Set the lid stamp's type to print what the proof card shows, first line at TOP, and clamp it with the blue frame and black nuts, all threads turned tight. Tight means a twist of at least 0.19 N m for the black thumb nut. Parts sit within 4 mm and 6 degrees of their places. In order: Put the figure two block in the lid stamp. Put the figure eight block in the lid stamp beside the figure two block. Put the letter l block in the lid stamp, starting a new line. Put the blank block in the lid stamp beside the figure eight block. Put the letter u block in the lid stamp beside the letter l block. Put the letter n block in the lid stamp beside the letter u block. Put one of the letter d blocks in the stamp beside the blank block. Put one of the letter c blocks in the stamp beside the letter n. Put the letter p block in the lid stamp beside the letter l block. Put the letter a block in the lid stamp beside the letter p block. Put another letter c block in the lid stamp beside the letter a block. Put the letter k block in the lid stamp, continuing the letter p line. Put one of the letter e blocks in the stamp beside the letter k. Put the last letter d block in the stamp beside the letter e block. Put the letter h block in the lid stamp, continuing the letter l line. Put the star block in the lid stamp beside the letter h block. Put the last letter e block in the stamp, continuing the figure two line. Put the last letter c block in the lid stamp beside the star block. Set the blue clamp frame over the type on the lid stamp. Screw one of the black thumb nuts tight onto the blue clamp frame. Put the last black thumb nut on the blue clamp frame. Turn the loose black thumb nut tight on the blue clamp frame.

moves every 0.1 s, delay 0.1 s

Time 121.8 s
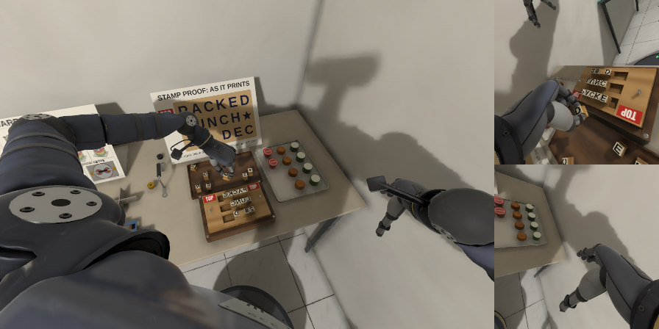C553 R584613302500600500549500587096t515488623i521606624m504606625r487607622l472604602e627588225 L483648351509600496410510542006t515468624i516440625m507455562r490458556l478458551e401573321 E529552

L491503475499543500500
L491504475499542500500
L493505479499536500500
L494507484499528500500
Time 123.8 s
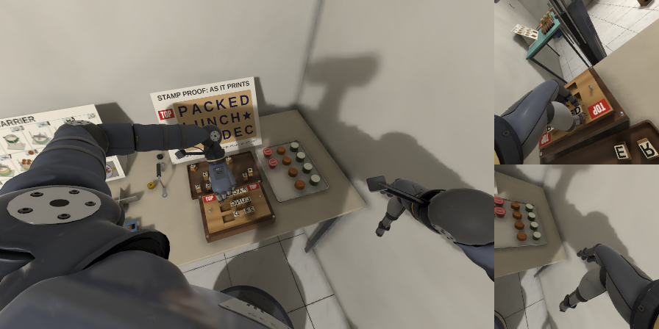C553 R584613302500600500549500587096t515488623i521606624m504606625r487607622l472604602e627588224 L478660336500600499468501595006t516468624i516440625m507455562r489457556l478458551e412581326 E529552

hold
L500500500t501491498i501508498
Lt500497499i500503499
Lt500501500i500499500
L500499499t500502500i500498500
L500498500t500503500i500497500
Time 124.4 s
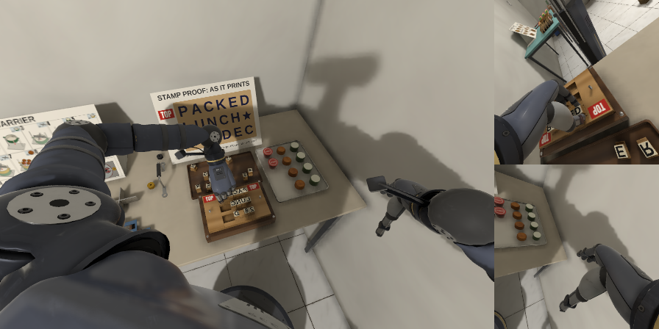C553 R584613302500600500549500587096t515488623i521606624m504606625r487607622l472604602e627588224 L478660336500600500468500595007t515469625i515439625m507455562r489457556l478458551e412581326 E529552

L500496500i500497500
L498488502500499500500m500500501r500500501
L495481507500496500500t500501500i500498500m500500502r500501502l500501501
L483482522500485500500m500502507r500502506l501502505
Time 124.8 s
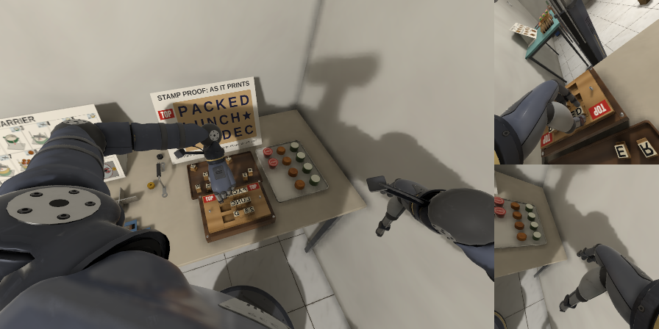C553 R584613302500600500549500587096t515488623i521606624m504606625r487607622l472604602e627588224 L478657336500600500467500595011t515472625i516436625m507455562r490457556l478458551e411580326 E529552

L470488537500475500500m500503507r500501504l500502504
L463494545500470500500m500501507r501503504l501501506
L463498546500470500500r500501505
L464500546500470500500m500499504l501501504e490491494
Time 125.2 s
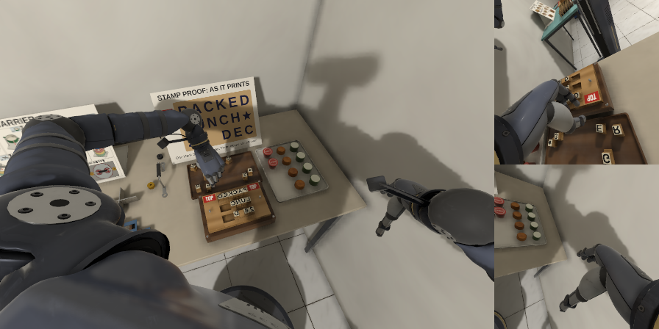C553 R584613302500600500549500587096t515488623i521606624m504606625r487607622l472604602e627588225 L467652349500600500440500580011t515472624i516434625m507457570r490459561l478460555e403574322 E529552

L464504546500469500500r500499503l500500502e494494497
L465510545501470500500l500500501
L467516541501473500500r500500501
L476523530500480500500
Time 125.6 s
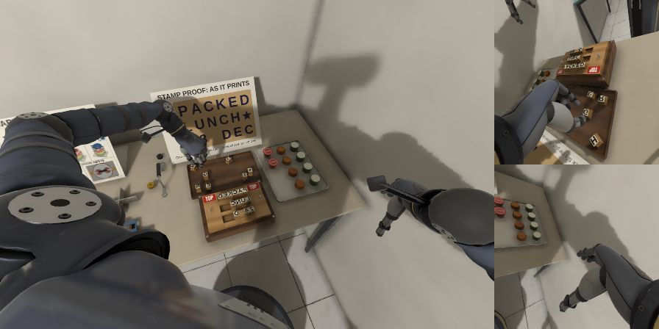C553 R584613302500600500549500587096t515488623i521606624m504606625r487607622l472604602e627588225 L451653369500600500411500545012t515472625i516434625m507457574r490460565l478461559e400572320 E529552

L486527518500488500500
L495519507501495500500
hold
L501500499
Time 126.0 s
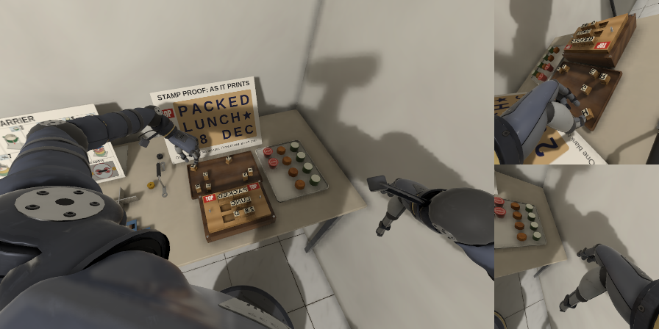C553 R584613302500600500549500587096t515488623i521606624m504606625r487607622l472604602e627588224 L444662378500600499403501525012t515472625i516434625m507456574r490460566l478461559e404578321 E529552

hold
L500501500
L500509500
L501516500
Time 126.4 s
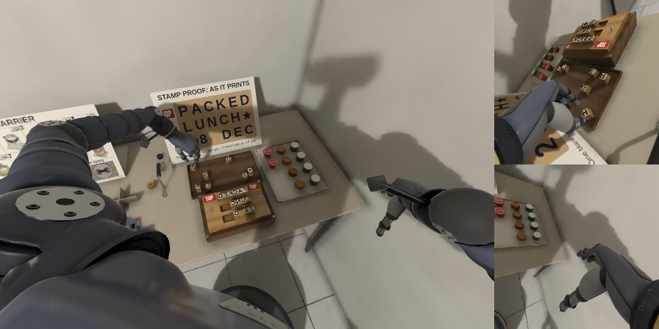C553 R584613302500600500549500587096t515488623i521606624m504606625r487607622l472604602e627588225 L444663378500600500403500525012t515472625i516434625m507456574r490460566l478461559e404578322 E529552

L501517499
L500513500
L500508500
L500504500
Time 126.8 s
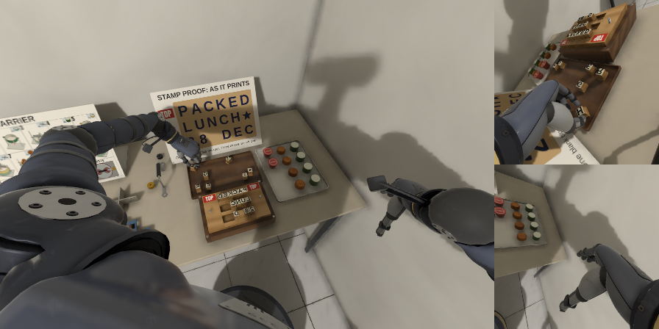C553 R584613302500600500549500587096t515488623i521606624m504606625r487607622l472604602e627588224 L444669378500600500403500525012t515472625i516434625m507456574r490460566l478461559e407582322 E529552

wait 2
L500500500
hold
Lt500495500i500504500
L500501500i500505500
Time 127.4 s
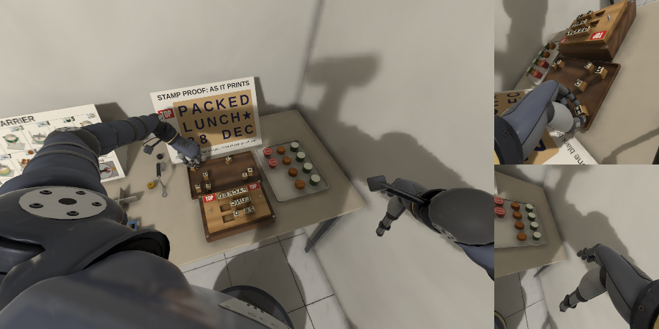C553 R584613302500600500549500587096t515488623i521606624m504606625r487607622l472604602e627588225 L444670378500600500403500526012t515472625i516434625m507456574r490460566l478461559e408582322 E529552

Lt500495500i500505500
Lt500495500i500505500
L500498499t500496499i500504499
L500490499t500492497i501508497m500500498r500499498l501500498
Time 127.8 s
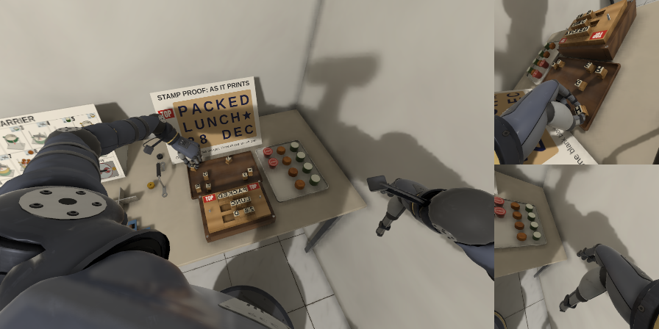C553 R584613302500600500549500587096t515488623i521606624m504606625r487607622l472604602e627588225 L444670378500600500403500526006t515468625i515438626m507456574r490460566l478461559e408583323 E529552

L501479499500501500500t501488496i502511496m500500497r500500497
L505462494500504500500m500500497l501500497e484475498
L511451486499508499500i502511497m500500497r500500497
L522457472499515498500m500500497r500500497l501500498
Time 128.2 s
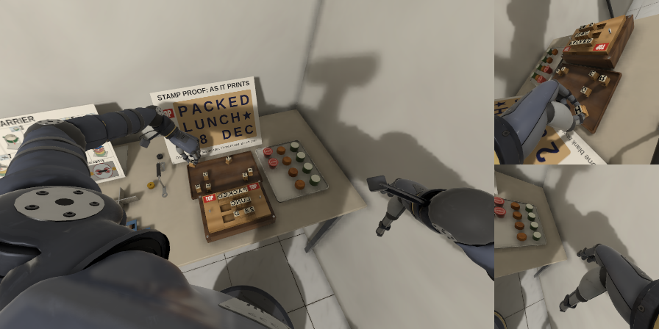C553 R584613302500600500549500587096t515488623i521606624m504606625r487607622l472604602e627588224 L446659376500600500404500529005t515467624i516439625m507456571r490460563l479461557e404577321 E529552

L532472460499523498500m500500497r500500497l500500498
L537486454498527497500
L539495452497528497500m500500497r500499497l500500498
L540500451497528497500
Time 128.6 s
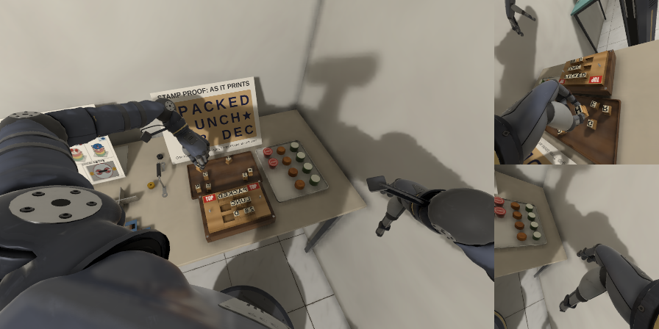C553 R584613302500600500549500587096t515488623i521606624m504606625r487607622l472604602e627588225 L459648359503600498420504560005t515467624i516439626m507456568r490460560l479461555e399570319 E529552

L540501451497529498500m500500497r500499497l500499498e515510510
L539502451496529498500e520512513
L539503453496527498500m500499497r500499498l500499498
L532507461497522499500
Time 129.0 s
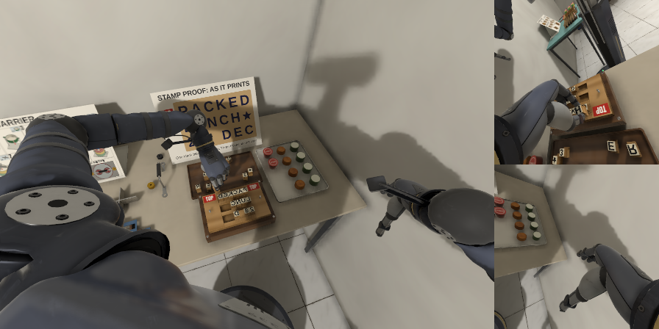C553 R584613302500600500549500587096t515488623i521606624m504606625r487607622l472604602e627588225 L477649338504600492452509587005t515467624i516439626m507456565r490459557l478460552e405575324 E529552

L523509472498516499500
L512506485499509499500r499498499l500499499
hold
hold
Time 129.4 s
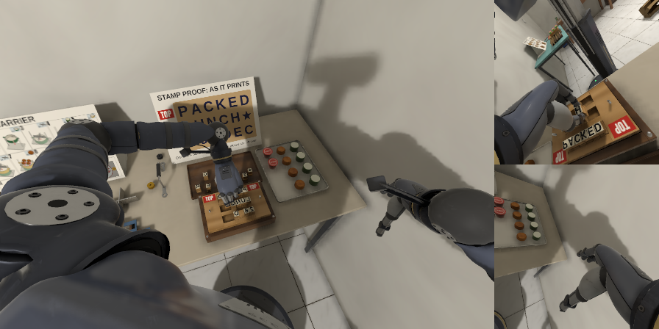C553 R584613302500600500549500587096t515488623i521606624m504606625r487607622l472604602e626588224 L485651328503599489471512595005t515467624i516439626m507455563r490457556l478459551e413581327 E529552

hold
L500505501499498500500
L500511501499497500500
L499513500
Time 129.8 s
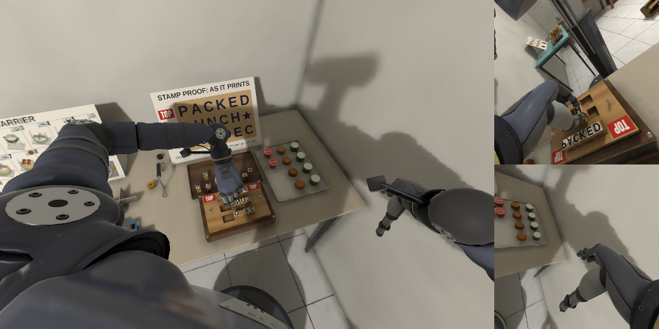C553 R584613302500600500549500587096t515488623i521606624m504606625r487607622l472604602e627588225 L485653328504599488469512594005t515467624i516439626m507455563r490457555l478458551e413581327 E529552

L499512500
L500508501
L500504501501500501500
L500503499504500502500
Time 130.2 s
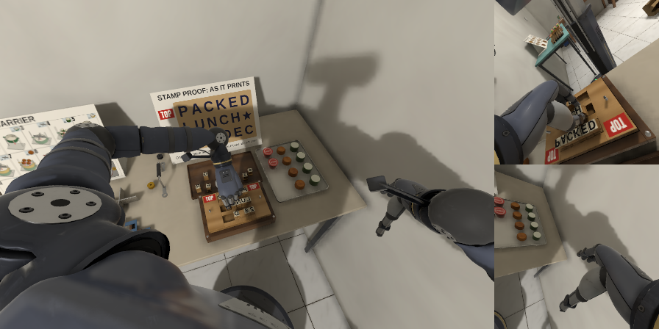C553 R584613302500600500549500587096t515488623i521606624m504606625r487607622l472604602e627588224 L485657328504599488468513594005t515467624i516439626m507455563r490457555l478458551e414583327 E529552

L501504498507500502500
L501505497508500502500
L502505498507500502500
L502503499504500501500
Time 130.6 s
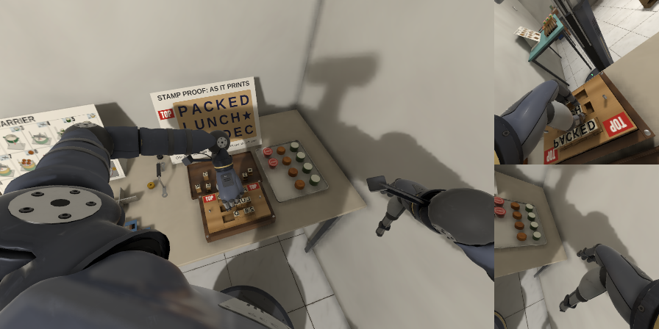C553 R584613302500600500549500587096t515488623i521606624m504606625r487607622l472604602e627588225 L485659328500600498468502595005t515467624i516439626m507455563r490457555l478458551e414583326 E529552

hold
Lt502488496
L500500500
Lt502491497i501508497
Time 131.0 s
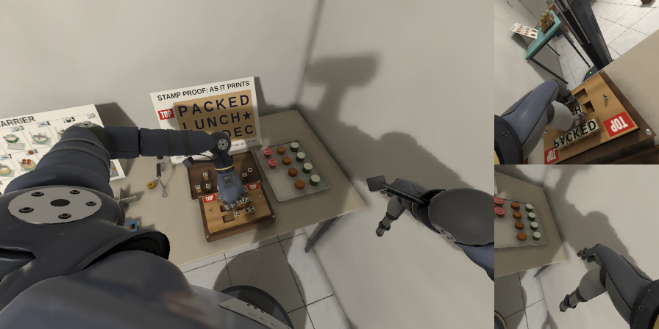C553 R584613302500600500549500587096t515488623i521606624m504606625r487607622l472604602e627588225 L486660328500600500468500595005t515467624i516439626m507455563r490457555l478458551e414583326 E529552

Lt500497499i500503499
L500499500t499501500i500499500
L500498500t499502500i500498500
L500498500t500503500i500497500
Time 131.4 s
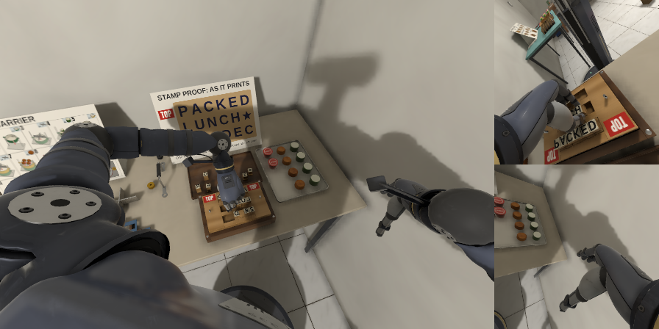C553 R584613302500600500549500587096t515488623i521606624m504606625r487607622l472604602e627588224 L486659328500600500468500595007t515468624i516438626m507455563r490457555l478458551e414583326 E529552

L500498500t500504500i500497500
L500497500t500503500m500500501r500501501l500500501
L501489502m500501505r500502504l500501504
L503482506m500501506l501503504
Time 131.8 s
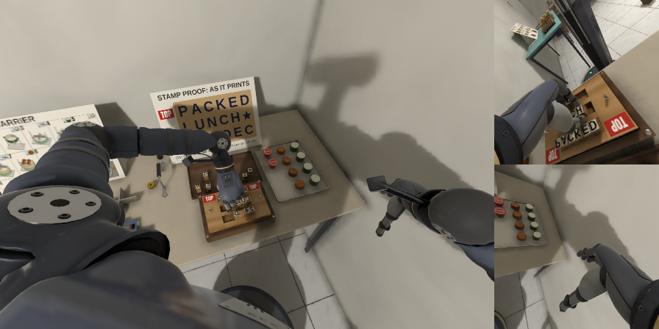C553 R584613302500600500549500587096t515488623i521606624m504606625r487607622l472604602e627588224 L486658328500600500468500595012t515472624i516434626m507455563r490457556l478458551e414583326 E529552

L510483523501501498500i499500500m499500506r500502506l501501504e509494508
L516489539501503496500m499500502r500500504e520498513
L520494548502504495500m500500502r500500504l500500502
L521498550502504495500m500500502r500499503l500500502
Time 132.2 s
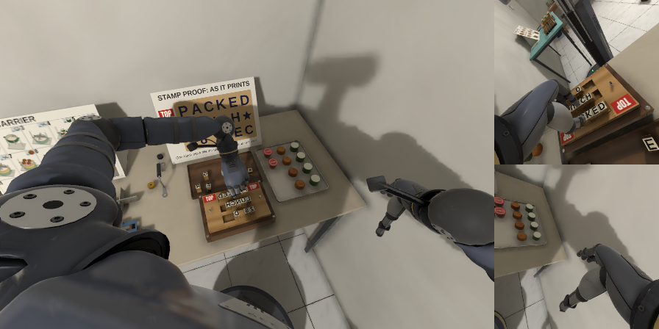C553 R584613302500600500549500587096t515488623i521606624m504606625r487607622l472604602e627588225 L491652340504600501471500596012t515472624i515434626m506456569r490459562l478460556e418581330 E529552

L521501550502504494500r500500502
L520503549502504494500m500500502r500500502l501500502
L519510547502503495500m500500502
L518517544502503496500m500500502r500501501
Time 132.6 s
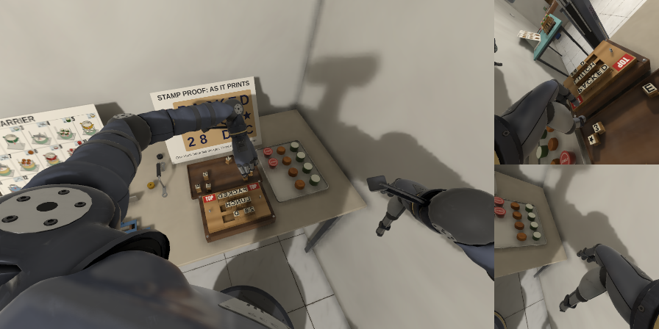C553 R584613302500600500549500587096t515488623i521606624m504606625r487607622l472604602e627588225 L499652361513599503476501597012t515472624i515434626m506456571r490459565l478460558e433584335 E529552

L513525531501503497500m500500502l500501501
L508526518m500500502
L502518507
L500506501502500500500
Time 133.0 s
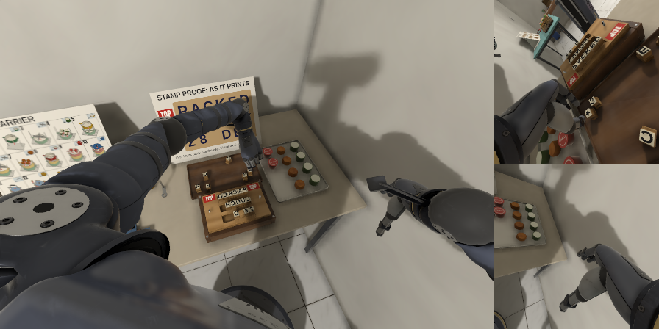C553 R584613302500600500549500587096t515488623i521606624m504606625r487607622l472604602e626588224 L504662373517599502479501598012t515472624i515434626m506456574r490460566l478461559e453587337 E529552

hold
L499500500
L500502500
L500509500
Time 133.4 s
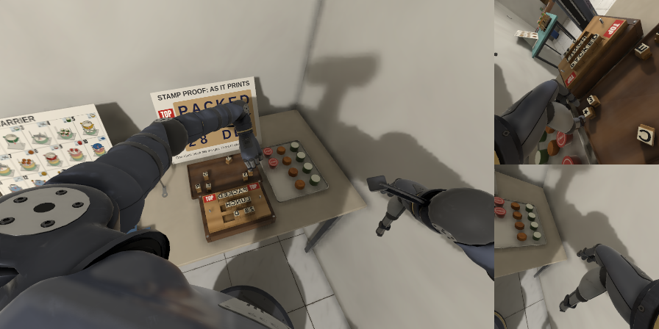C553 R584613302500600500549500587096t515488623i521606624m504606625r487607622l472604602e627588225 L504663373517599504479500598012t515472624i515434626m506456574r490460566l478461559e454588337 E529552

L500515500500501500500
L500516500
L500514500
L500509500
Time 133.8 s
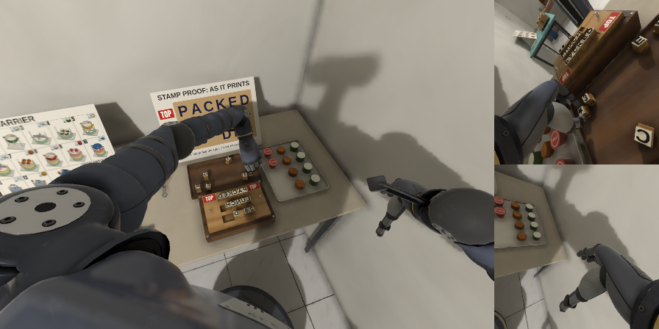C553 R584613302500600500549500587096t515488623i521606624m504606625r487607622l472604602e627588225 L504669373517599503480500598012t515472624i515434626m506456574r490460566l478461559e458590336 E529552

L500504500
hold
hold
L500500500
hold
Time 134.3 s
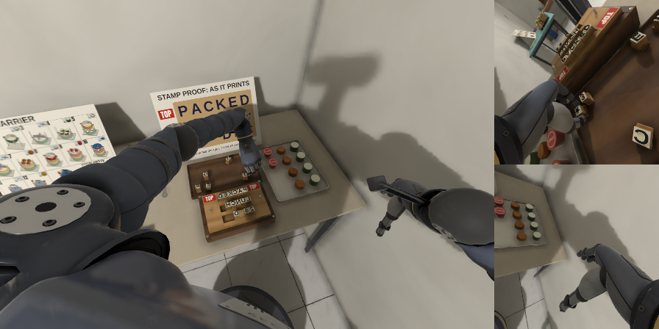C553 R584613302500600500549500587096t515488623i521606624m504606625r487607622l472604602e627588225 L504670373517599504480500598012t515472624i515434626m506456574r490460566l478461559e460591335 E529552

Lt500496500i500505500
L500501500i501506500
Lt500496500i501507500
Lt500496500i501507500
L500498500t500498499i500505498
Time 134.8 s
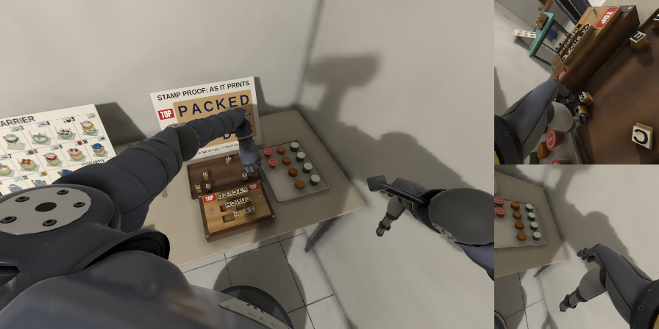C553 R584613302500600500549500587096t515488623i521606624m504606625r487607622l472604602e627588225 L504671373517599504480500598007t515469624i516439626m506456574r490460566l478461559e461591335 E529552

L500490500t501493498i501508497m500500498r500500498l501499498
L500479499t502488496i502511495m500500497r500500497e481489506
L496464494499499499500i502510497l501499497
L492452486t501487497m500500497r500500497
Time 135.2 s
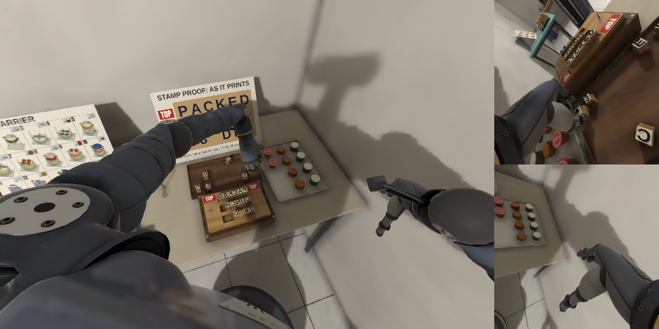C553 R584613302500600500549500587096t515488623i521606624m504606625r487607622l472604602e626588224 L504665373517599504480500598006t515469624i516441625m507456572r490460564l479460557e456589336 E529552

L484457471498498499500t501488497m500500497r500500497l501500498
L477470456496497499500t501489497i501512496m500500497l500500498e438489491
L472484447495497499500m500500497r500500497l500500498e439491484
L470493443495497499500e444491480
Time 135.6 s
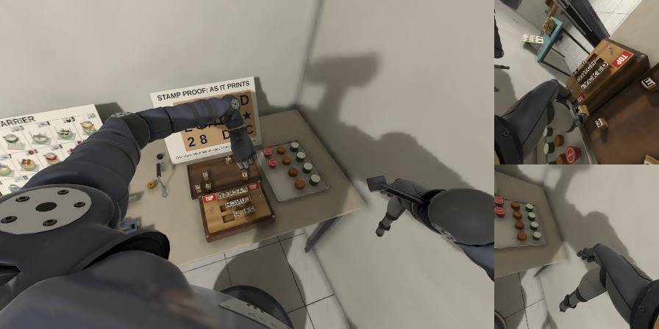C553 R584613302500600500549500587096t515488623i521606624m504606625r487607622l472604602e627588224 L497648359518598501476503597005t515468624i515440626m507456569r490460561l479460555e433583335 E529552

L470500442495496499500m500500497r500499497l500499498
L470504442494496499500
L475507451495497498500m500500497r500499498l500499498
L481509464496498498500
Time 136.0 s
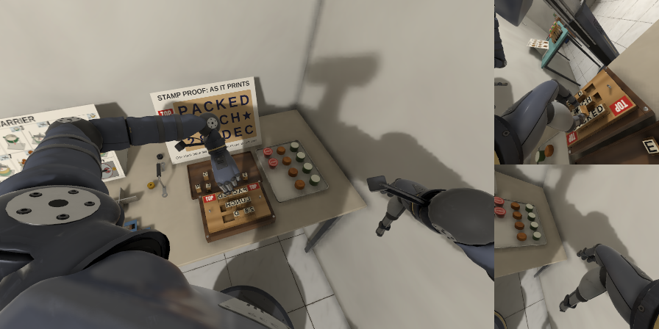C553 R584613302500600500549500587096t515488623i521606624m504606625r487607622l472604602e627588225 L484649334519598496471510595005t515468624i516440626m507456566r490459558l478459553e410579326 E529552

L489508480
Lm500499498r500499499l500499499
hold
hold
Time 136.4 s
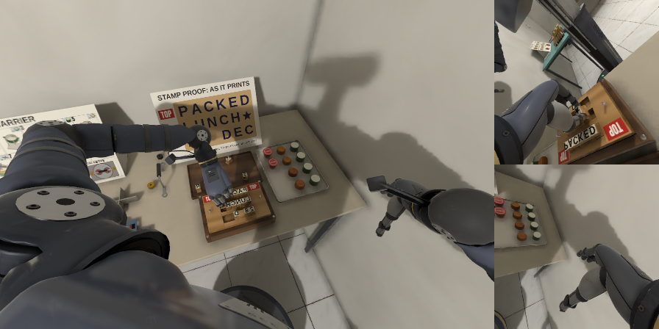C553 R584613302500600500549500587096t515488623i521606624m504606625r487607622l472604602e627588224 L480651327520598494470512595005t515468624i516440626m507455563r490459557l478458551e403577321 E529552

L500507499500499501500r499499499
L500513498500498501500
L500515499500498500500
L501513500
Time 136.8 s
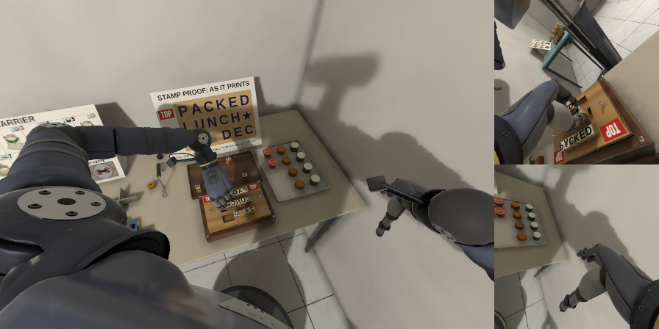C553 R584613302500600500549500587096t515488623i521606624m504606625r487607622l472604602e627588225 L480655327520598494468512594006t515468624i516440626m507455563r490458556l478458551e404578321 E529552

L500508501
L500504501
L500503500503500501500
L500504498506500502500
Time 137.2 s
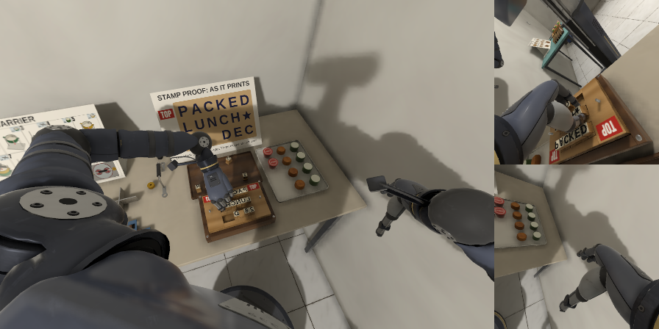C553 R584613302500600500549500587096t515488623i521606624m504606625r487607622l472604602e627588224 L481658327520598495468512594006t515468624i516440626m507455563r490458556l478458551e405580321 E529552

L501505497508500503500
L501505497508500503500
L501502498505500501500
hold
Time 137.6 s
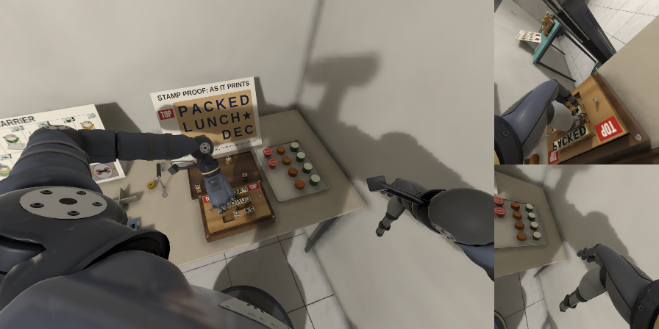C553 R584613302500600500549500587096t515488623i521606624m504606625r487607622l472604602e627588225 L481660326516599506468500595006t515468624i516440626m507455563r490458556l478458551e404579320 E529552

L500501500
hold
Lt501492498i501509497
Lt500497499i500503499
L500500500t500501500i500499500
L500499500t500502500i500498500
Lt500503500i499497500
L500498500t500503500i499497500
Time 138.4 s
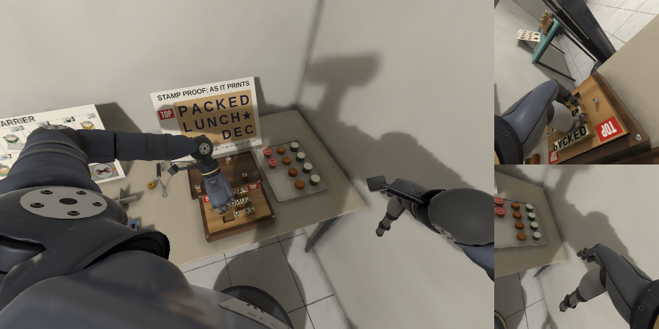C553 R584613302500600500549500587096t515488623i521606624m504606625r487607622l472604602e627588224 L481660326516598505468500595008t515470624i515439626m507455563r490458556l478458551e403579320 E529552

L500496501i499497500m500500501r500500501
L498487503500501501500t501500500i500497500m500500502r500502503l500500503
L495479509499502502500t500499500m500501507r500502506l501502505
L484481528499505505500m500501504r500501504l501503506e504489508
